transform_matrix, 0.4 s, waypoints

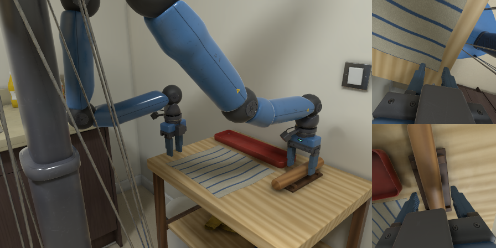R 629 -229 51, -1 0 -100, 1 -100 0, 72. L 340 135 63, 0 0 -100, -98 -19 -1, 39. Base. Camera -226 -747 559, 54 77 -35, 81 -59 -2
right matrix: 1.000 0.005 -0.007 0.629 0.005 -1.000 0.002 -0.229 -0.007 -0.002 -1.000 0.051; gripper: 0.072
left matrix: 0.190 -0.982 0.005 0.340 -0.982 -0.190 0.002 0.135 -0.001 -0.005 -1.000 0.063; gripper: 0.039
base: 0.000 0.000 0.000

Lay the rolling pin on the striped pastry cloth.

right matrix: 1.000 0.001 -0.005 0.630 0.001 -1.000 0.002 -0.228 -0.005 -0.002 -1.000 0.025; gripper: 0.033
left matrix: 0.190 -0.982 0.005 0.340 -0.982 -0.190 0.002 0.136 -0.001 -0.005 -1.000 0.063
